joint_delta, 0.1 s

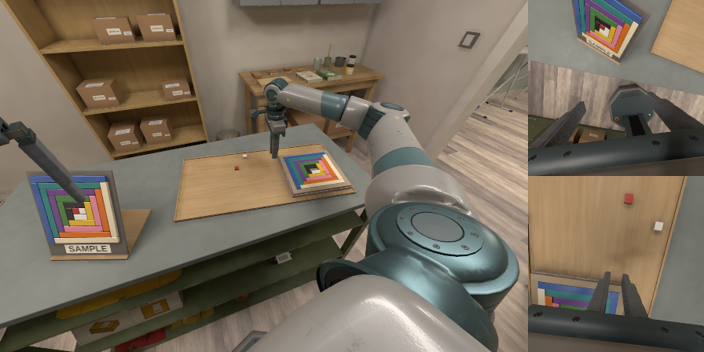R joints 73 64 -70 88 -97 94 -39, 604 -512 931, -1 1 -100, 88 -47 -1, 23. L joints 115 33 -87 112 -64 98 -99, 494 123 1183, 0 0 -100, 0 -100 0, 128. Torso joints 710. Base. Head -40 44. Camera 119 -54 1440, 55 -46 -70, -64 -77 0

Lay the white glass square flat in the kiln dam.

R527395494384471510485500 B500500500
